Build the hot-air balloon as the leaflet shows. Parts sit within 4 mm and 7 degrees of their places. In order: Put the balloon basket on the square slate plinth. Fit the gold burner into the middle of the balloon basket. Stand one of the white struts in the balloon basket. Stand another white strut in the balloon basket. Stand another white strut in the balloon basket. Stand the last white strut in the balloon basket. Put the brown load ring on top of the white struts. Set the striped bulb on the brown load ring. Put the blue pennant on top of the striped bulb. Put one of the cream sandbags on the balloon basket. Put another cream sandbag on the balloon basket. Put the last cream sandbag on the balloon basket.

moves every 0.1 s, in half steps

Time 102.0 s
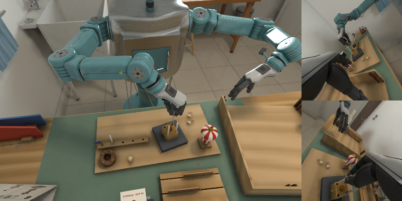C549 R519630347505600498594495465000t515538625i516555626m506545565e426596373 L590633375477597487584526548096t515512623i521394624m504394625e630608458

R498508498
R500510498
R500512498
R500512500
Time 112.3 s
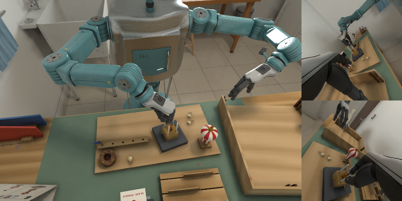C549 R511636344508600498593492465000t516539625i516555625m506545564e417601375 L590633375477597487584526548096t515512623i521394624m504394625e630608458

Rt499500500i500499500
Rt500499500i500501500
Rt500498500i500502500
R500500500500502500500t500498500i500502500
R500496500t500497500i500503500
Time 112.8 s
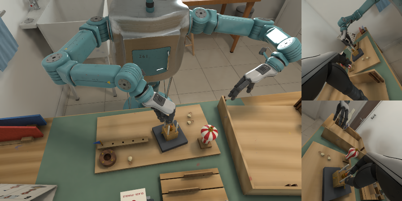C549 R511636344508600498593492465000t515536625i516557625m506545564e417601375 L590633375477597487584526548096t515512623i521394624m504394625e630608458

R500480500t500492500i499508500m500500502
R498464498500498500500t500487500i499514500
R494456497500496500500t500483500i499517500m500497505
R483458492500492502500t500481500i500518500m500499504
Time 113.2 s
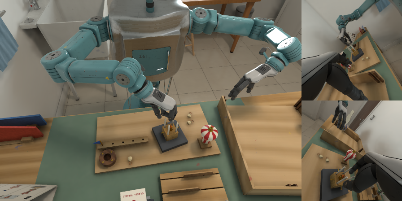C549 R511630343508600498594492466018t515524625i515570626m507544567e418598375 L590633375477597487584526548096t515512623i521394624m504394625e630608458

R455480478500488502500t500481500i500518500m500500506
R427504463502482502500t500484500i500515500m500501505
R411518455503480504500e459516513
R409520453501480504500
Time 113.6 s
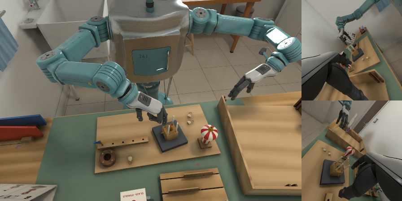C549 R497629337506600500597494477048t515504625i515590626m507544573e412600377 L590633375477597487584526548096t515512623i521394624m504394625e630608458

R409520455501478504500
R409520455501478504500
R409520453499478504500
R409520455499480504500
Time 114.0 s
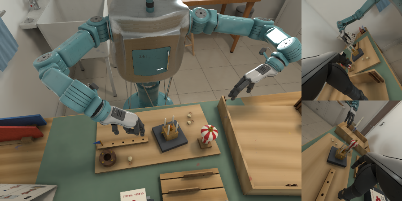C549 R478633327504600500600496493050t515502625i515591626m506544574e408603378 L590633375477597487584526548096t515512623i521394624m504394625e630608458

R412524457501480504500
R418530458501480504500e515498494
R437546468499480504500e519504493
R457556479499482504500e521514493
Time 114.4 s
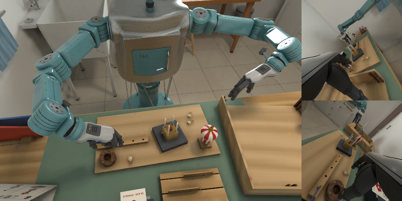C549 R461640319502600501600498507050t515502625i515591626m506544574e410604377 L590633375477597487584526548096t515512623i521394624m504394625e630608458

R479558491499486504500e517518494
R493550495498490502500
R500534498498494502500
R500522500500496502500
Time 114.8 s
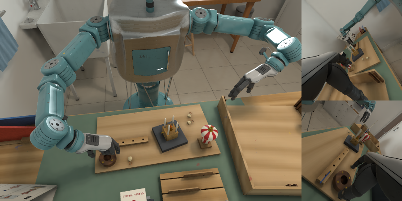C549 R458650317500600500599500515050t515502625i515591626m506544574e413608376 L590633375477597487584526548096t515512623i521394624m504394625e630608458

hold
hold
hold
R500510500
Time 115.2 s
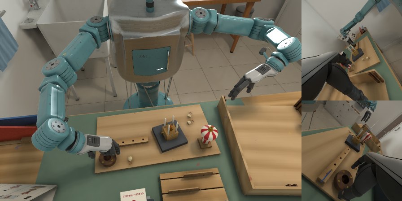C549 R458652317500600500599500516050t515502625i515591626m506544574e414608376 L590633375477597487584526548096t515512623i521394624m504394625e630608458

R502522498
R502528498
R502526500
R500522500498500500500
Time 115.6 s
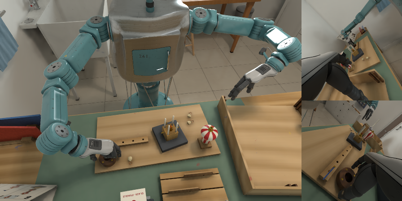C549 R458657317500600500599500516050t515502625i515591626m506544574e414611376 L590633375477597487584526548096t515512623i521394624m504394625e630608458

R498516500
R500508500
hold
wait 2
Rt500503500i500496500
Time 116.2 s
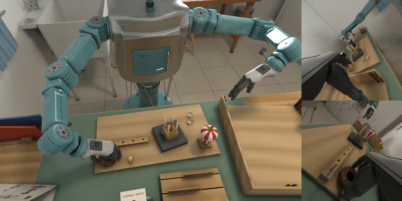C549 R458659317500600500599500516050t515502625i515591626m506544574e414612376 L590633375477597487584526548096t515512623i521394624m504394625e630608458

hold
Ri500496500
Rt500503500i500496500
Ri500496500
Rt500503500i500496500
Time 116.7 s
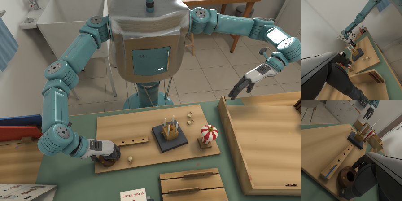C549 R458659317500600500599500516043t515506625i515585626m506544574e414612376 L590633375477597487584526548096t515512623i521394624m504394625e630608458

Ri500496500
Rt500502500i500495500
Rt500502500i500500499
Ri500497500
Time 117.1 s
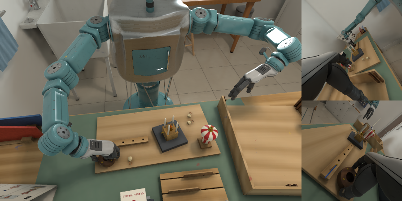C549 R458659317500600500599500516040t515507625i515582625m506544574e414612376 L590633375477597487584526548096t515512623i521394624m504394625e630608458

Rt501510499i501490499m500500498
Rt501516499i501482498m500500497
R500486500t501517499i502482498m500500497
R500464500500498500500t501520498i502480497m500500497
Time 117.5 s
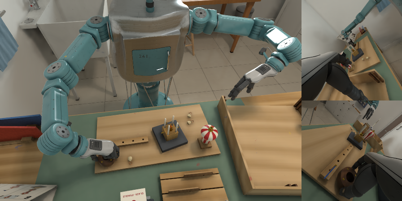C549 R458657317500600500599500516038t515509625i515580625m507544571e414612376 L590633375477597487584526548096t515512623i521394624m504394625e630608458

R515444506m500500497
R543436519500496500500m500500497
R568438529500494500500m500500497
R585446535500494500500e515476494
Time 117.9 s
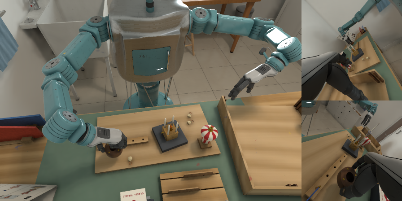C549 R468644321500600499598501520038t515509625i516580625m507544567e415607376 L590633375477597487584526548096t515512623i521394624m504394625e630608458

R592452538500494500500m500500497e523476493
R594454538502494500500e533478492
R594454538502494498500e541480491
R594456538500494498500m500501498e545480490
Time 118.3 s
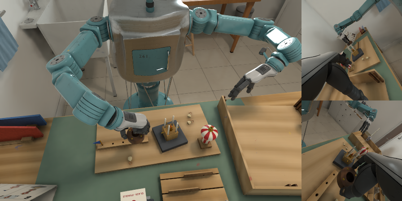C549 R488634330500600500597500524038t515509625i516580625m507544564e421602374 L590633375477597487584526548096t515512623i521394624m504394625e630608458

R592454538500494500500e552476493
R592454538500494500500e558474494
R589456537500494500500e558474498
R583462534500494498500e559476500
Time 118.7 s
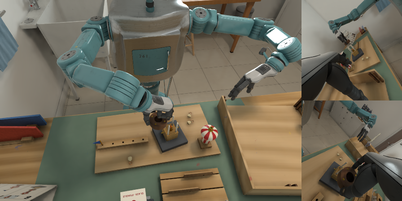C549 R508625338499600500596501528038t515509625i516580625m507545563e433596373 L590633375477597487584526548096t515512623i521394624m504394625e630608458

R568482527
R549506522500496500500
R528522513
R513524504500498498500
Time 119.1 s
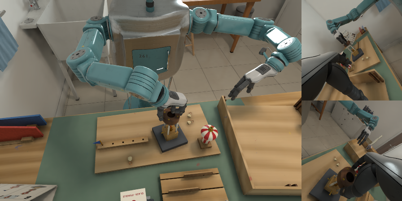C549 R517626342499600500595501531038t515509625i516580625m507545563e441596373 L590633375477597487584526548096t515512623i521394624m504394625e630608458

R502516500
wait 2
R500500500
hold
R500502500
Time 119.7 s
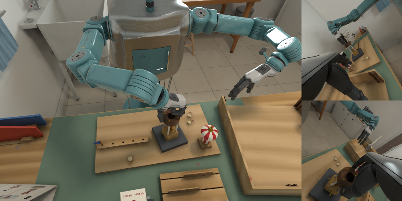C549 R517628341500600500595500531038t515509625i516580625m507545563e441597373 L590633375477597487584526548096t515512623i521394624m504394625e630608458

R502504500500502502500
R504508499
R504508501
R502510502
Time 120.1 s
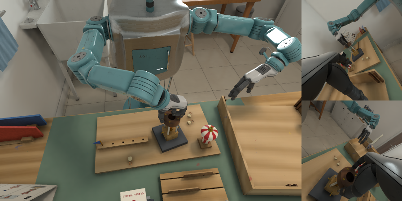C549 R518629342499600500595501530038t515509625i516580625m507545563e441598373 L590633375477597487584526548096t515512623i521394624m504394625e630608458

R500510500500502500500t503520498i501481497
R500512500
R500510500
R500508500
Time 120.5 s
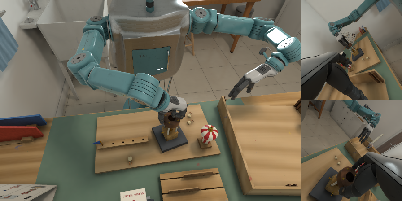C549 R518631342499600500596501529038t517509625i515580625m507545563e441599373 L590633375477597487584526548096t515512623i521394624m504394625e630608458

hold
hold
Rt500520498
hold
Lm500501500
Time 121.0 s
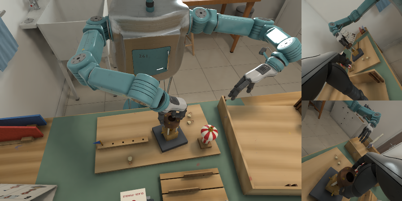C549 R518632342499600500596501529038t516509625i515580625m507545563e441599373 L590633375477597487584526548096t515512623i521394624m504394625e630608458

Li498500500m500515500
Li496500500m500547485
Li495500500m501555465
Lm502541453
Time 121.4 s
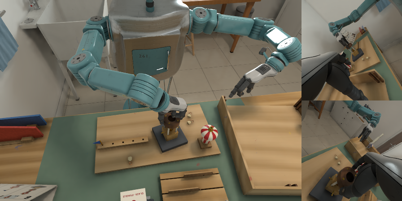C549 R518632342499600500596501529038t516509625i515580625m507545563e441599373 L590633375477597487584526548076t515512623i517395624m505447601e630608458

Li498500500m502517465
hold
Rt499520498 Lm500501494
hold
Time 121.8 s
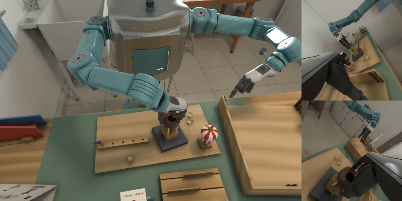C549 R518632342499600500596501529038t515509625i515580625m507545563e441599373 L590633375477597487584526548072t515512623i516395624m506456575e630608458

Rt500510499i501490499 L493494493500502498500t500495501i500505501
R500500500500498500500t501500500i500499500 L481480480501506496500t500489501i500511501
Rt501499500i500501500 L463476461503510494500t500488501i500508501
Rt501499500i500502500 L443486437505514489500t500494500i500506500
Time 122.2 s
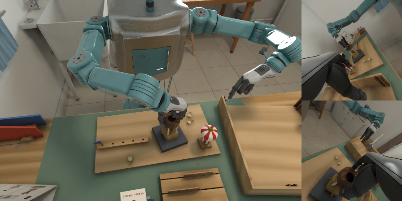C549 R518632342499600500595501530041t515507624i515581625m507545563e441599373 L584630369480598490587522543056t515501624i516404625m506456574e629609450

R500500498500502500500t501499500i500502500 L427494423506518487500t500495500i500505500
Rt501498500i500502500 L421494418506518487500t500493501i500509501e444492378
R498490500t500493500i500510500m500499504 L421492418504518487500t500498500i500502500e435480385
R498472502t499494500i500509500m500498507 L423492419502518486500
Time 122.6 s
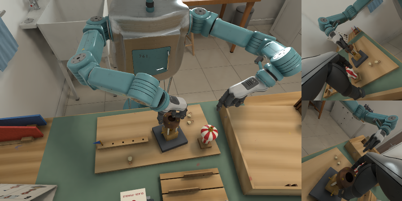C549 R518630342499600500596501529049t516502625i515588625m507544565e441599373 L568628352489599497594512531048t515496625i516411626m506456574e617608425

R492460501502502498500t499498500m500498507 L425494421502518486500
R480458501501508496500m500500506 L430496426502516488500
R452470502503516492500m500501504e430494501 L437498436501514490500
R420490506502522488500m500501503e386510507 L449502448501512492500
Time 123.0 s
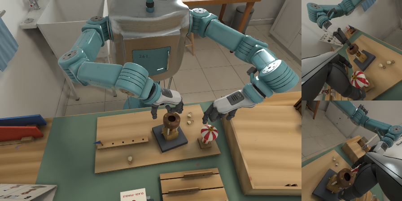C549 R511623342504600501598496521051t515502624i515591625m507543573e434596373 L554628337497600500598503520050t515498624i516409625m506456574e598602405

R398504509502524486500 L465508464499508494500
R392508510502526486500 L484514484499504494500
R394508510502526486500 L497514494
R396508509502526486500
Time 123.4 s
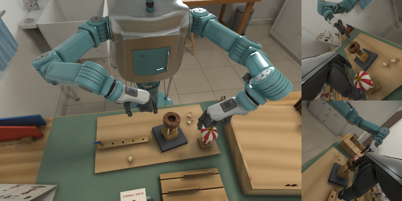C549 R488625344515599500599485502051t515502624i515591625m507544574e406603379 L551630334500600500598500517050t515498624i516409625m506456574e589601401

R400510509502524486500e395518560 L500502500
R410512510500522488500
R428520507501518490500
R454530504501514492500
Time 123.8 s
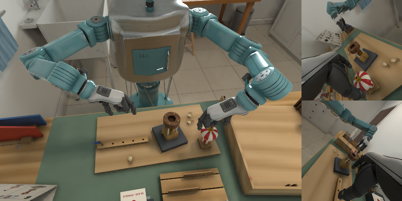C549 R471628346524597497596476487051t515502624i515591625m507544574e387606391 L551630334500600500598500517050t515498624i516409625m506456574e590601401

R476534501499510494500
R490526501500508498500
R498516500500504498500
hold
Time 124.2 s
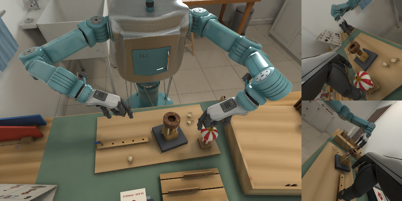C549 R469633346526597496595474483051t515502624i515591625m507544574e382609396 L551630334500600500598500518050t515498624i516409625m506456574e590601401

R500502500
hold
hold
L498510500500502500500
L498520500
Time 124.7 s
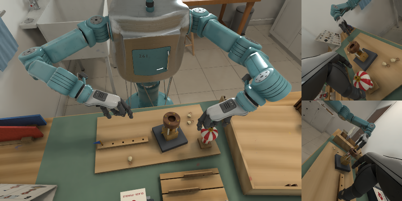C549 R469633346526597495595474483051t515502624i515591625m507544574e382609396 L551632334500600500599500517050t515498624i516409625m506456574e590601401

L498526500
L500526500
L500526500
L502524500
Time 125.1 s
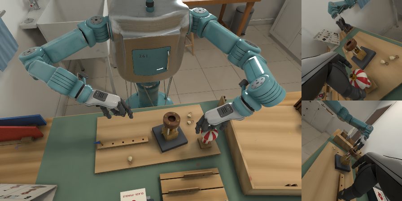C549 R469633346526597495595474483051t515502624i515591625m507544574e382609396 L551637334500600500599500517050t515498624i516409625m506456574e590605401

L502518500
L500514500
hold
L500502500
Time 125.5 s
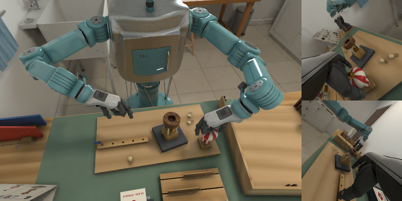C549 R469633346526597495595474483051t515502624i515591625m507544574e382609396 L551640334500600500599500517050t515498624i516409625m506456574e591606401

L500500500
hold
Lt500497500i500504500
Lt500495500i500506500
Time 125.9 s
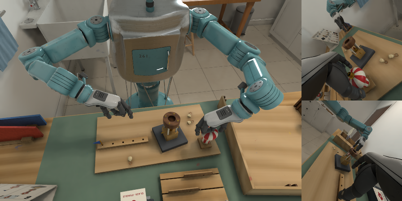C549 R469633346526597495595474483051t515502624i515591625m507544574e382609396 L551640334500600500599500517048t515497624i516411625m506456574e591606402

Lt500495500i500506500
Lt500495500i500506500
Lt500495500i500506500
Lt500496500i500505500
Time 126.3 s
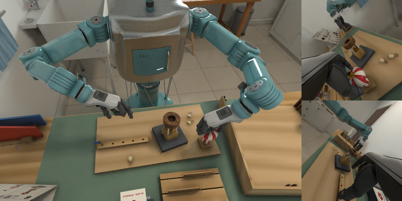C549 R469633346526597495595474483051t515502624i515591625m507544574e382609396 L551640334500600500599500517038t515491624i516419625m506456574e591606402

Lt500496500i500505500
Lt500497500i500503500
Lt500492500i500508500m501500498
Lt501487499i501513499m501500497
L500498500m500500497
L500482500t501485499i501514498m500500497
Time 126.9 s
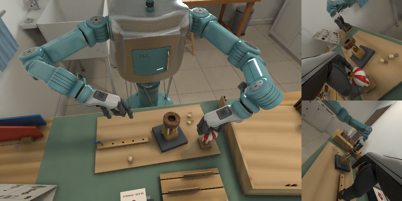C549 R469633346526597495595474483051t515502624i515591625m507544574e382609396 L551639334500600500599500517036t516489624i516420626m506456571e591606402

L500460500m500500497
L500436500500496500500m500500497
L498420500500494500500m500500497
L492406501500492500500e490442497
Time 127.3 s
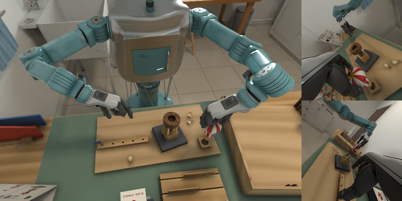C549 R469633346526597495595474483051t515502624i515591625m507544574e382609396 L551625334500600500598500520036t515489625i515421625m506456567e589600401

L480400505500490500500m500500497
L453412510500488500500
L425430516500488500500m500500497
L408446520500490500500
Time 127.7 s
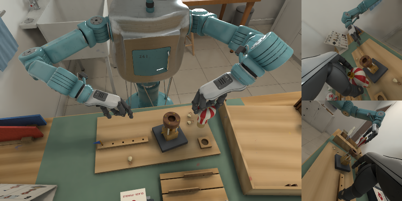C549 R469633346526597495595474483051t515502624i515591625m507544574e382609396 L539607336500600500596500528036t515489625i515421625m506456564e586590400

L404454521500490500500
L408462520500490502500
L418472519500490502500e473478495
L437496512500492502500
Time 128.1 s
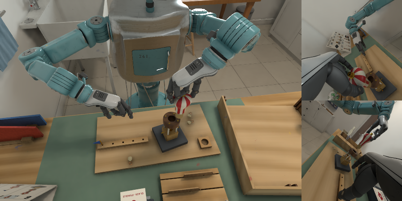C549 R469633346526597495595474483051t515502624i515591625m507544574e382609396 L520600340500600500594500535036t515489625i515421625m506456563e579585399

L459518509500494500500
L480528505
L494522501
L500510500500498502500
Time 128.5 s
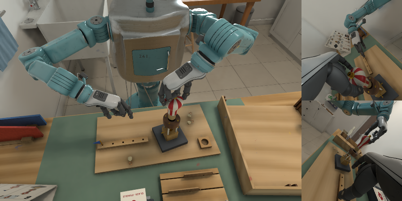C549 R469633346526597496595474483051t515502624i515591625m507544574e382609396 L516605341500600500593500537036t515489625i515421625m506456563e579587398

hold
hold
hold
L500502500
L502506498502502500500
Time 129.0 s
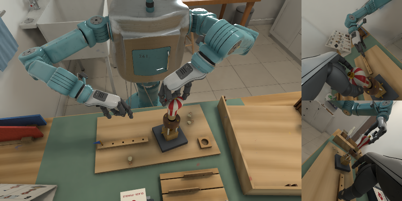C549 R469633346526597495595474483051t515502624i515591625m507544574e382609396 L516605341499600500593501537036t515489625i515421625m506456563e579588398

L502508498
L500510498
L500510500502500500500
L502510500
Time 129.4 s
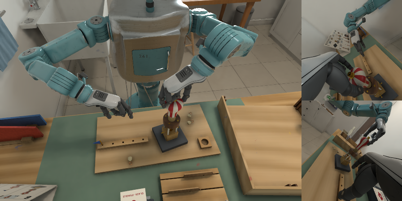C549 R469633346526597495595474483051t515502624i515591625m507544574e382609396 L517607341500600501593500536036t515489625i515421625m506456563e579589398

L500510500
L500510500
L500510500
L500510500
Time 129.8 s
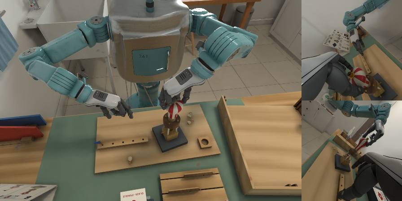C549 R469633346526597495595474483051t515502624i515591625m507544574e382609396 L517609341500600502593500537036t515489625i515421625m506456563e580590398

L500508500
hold
hold
Lt500493500i501507500
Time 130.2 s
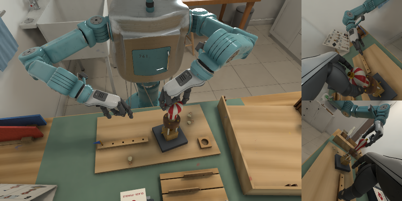C549 R469633346526597495595474483051t515502624i515591625m507544574e382609396 L517610341500600502593500537036t515489625i515421625m506456563e580591398

Lt500501500i500501500
Li500499500
Lt500501500i500498500
Lt500501500i500498500
Lt500503500i500497500
Lt500508500i500491500m500501504
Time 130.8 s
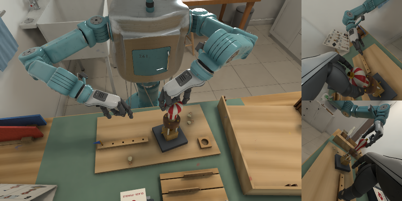C549 R469633346526597495595474483051t515502624i515591625m507544574e382609396 L517610341500600502593500536041t515492625i515417626m506456563e580591398

Lt500507500m500500506
Lt500504500m500499507
Lm500500506
Lt500499500m500500505
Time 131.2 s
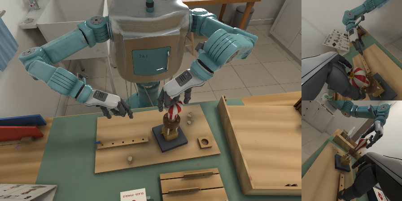C549 R469633346526597495595474483051t515502624i515591625m507544574e382609396 L517610341500600502593500536051t515499625i515409626m506456570e580591398

hold
hold
R500492500500508502500t500505500i501494500 L500480500
R498486498501516504500t500511500i501489500 L500460500
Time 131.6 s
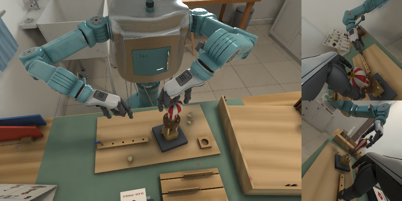C549 R469632346525597495595474481049t515503624i515590625m507544574e382609396 L517609341500600502593500537050t515498625i515409626m506456574e579590398

R487488494501526504500t500511500i500488500 L500446502498500502500
R480498486501532504500t500511500i500488500 L502442502498498502500
R476504483503536504500t500510500i500488500 L515436506499496504500e501464510
R476508483503536504500t500509500i500488500 L532438514497496508500e526472517
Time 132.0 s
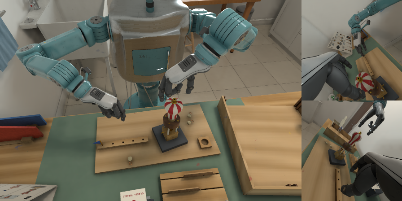C549 R466631344521597491590477463030t515515625i515576625m507544574e379607399 L517598341498600501593501537050t515498625i515409626m506456574e578583399

R476510485503536504500t500509500i500488500 L560480526495494509500e572510527
R476510485503536504500t500510500i500495500 L577530536495494509500e606546539
R476510483503536504500t500511500i500494500 L586560539495494511500
R476510483503536506500t500506498i501491498 L586562539495496511500
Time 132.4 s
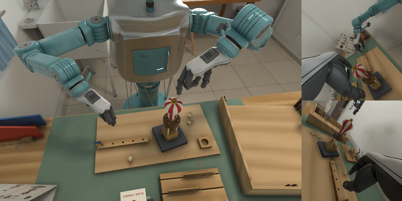C549 R461633340516598488578480440013t515526625i515565626m507544574e377606402 L530597347492600497591509541050t515498625i515409626m506456574e597590406

R474510483502536504500t500501500i500498500 L586560539495494509500
R474510483502536504500t500502499i500497499e498492502 L586560539495494509500
R473510481504536503500t501513496i502489496m500500498e502492498 L584562539497496508500
R475510481504536503500t500501500i500501500m500500501e503496496 L580564538497496508500
